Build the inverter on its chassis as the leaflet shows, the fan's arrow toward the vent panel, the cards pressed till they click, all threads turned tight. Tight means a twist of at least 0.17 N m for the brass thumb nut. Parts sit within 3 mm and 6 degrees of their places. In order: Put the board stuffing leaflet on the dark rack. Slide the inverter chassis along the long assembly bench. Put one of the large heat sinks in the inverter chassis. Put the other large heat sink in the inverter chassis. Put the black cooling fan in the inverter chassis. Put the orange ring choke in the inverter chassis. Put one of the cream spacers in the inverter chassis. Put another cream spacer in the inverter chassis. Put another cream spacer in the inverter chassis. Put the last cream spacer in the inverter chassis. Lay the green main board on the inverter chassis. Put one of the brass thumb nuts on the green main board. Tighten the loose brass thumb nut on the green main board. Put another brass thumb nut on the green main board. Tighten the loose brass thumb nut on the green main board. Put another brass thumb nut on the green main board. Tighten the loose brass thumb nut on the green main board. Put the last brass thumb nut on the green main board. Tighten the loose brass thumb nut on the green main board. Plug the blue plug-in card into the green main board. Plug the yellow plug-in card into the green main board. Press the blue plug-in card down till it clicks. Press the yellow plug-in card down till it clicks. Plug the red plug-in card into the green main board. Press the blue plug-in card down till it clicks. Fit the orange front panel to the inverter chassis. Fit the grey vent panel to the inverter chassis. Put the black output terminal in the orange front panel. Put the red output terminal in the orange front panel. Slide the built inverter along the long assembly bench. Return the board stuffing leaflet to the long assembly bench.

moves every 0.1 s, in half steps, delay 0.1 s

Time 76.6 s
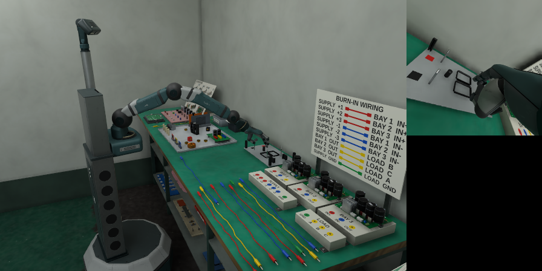C519 R573664667516599500599484499039t521544580i521600626m504596625e456579665

R499516508i500501499
hold
hold
R500500500i500504499
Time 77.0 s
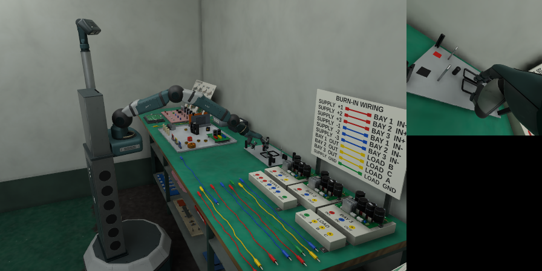C519 R573669669515599500599485500039t521544580i521600626m504596625e457582666

hold
hold
Ri500501499
hold
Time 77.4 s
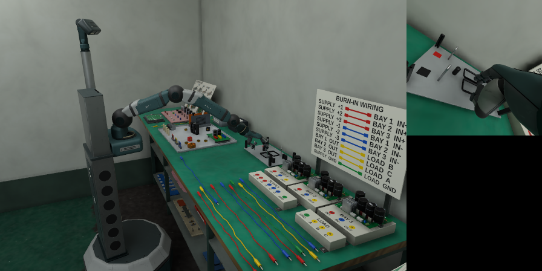C519 R573669669515599500599485500040t521544580i521604625m504596625e457582666

Ri500501499
Ri501498500
Ri501495501
hold
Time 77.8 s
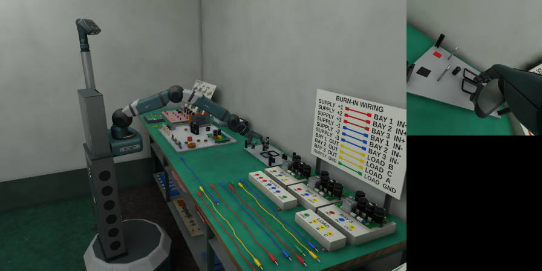C519 R573669669515599500599485500037t521544580i521598627m504596625e457582666

hold
hold
hold
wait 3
R500502502506504500500
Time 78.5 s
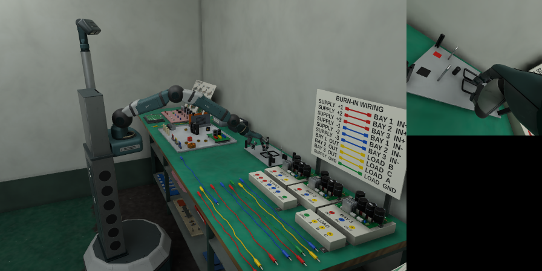C519 R573669669515599500599485500034t521544580i522591628m504596625e457582666

R500506504510510503500
R498508506512512505500
R497508508514512505500
R497508508514514507500
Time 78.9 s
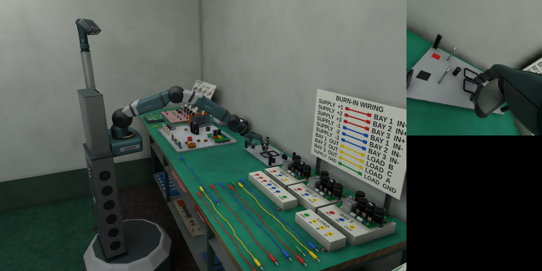C519 R572671670514599506599487492034t521544580i522591628m504596625e457583666

R498508506514514507500
R500508506514514505500
R500508506512512505500
R500512506510510505500
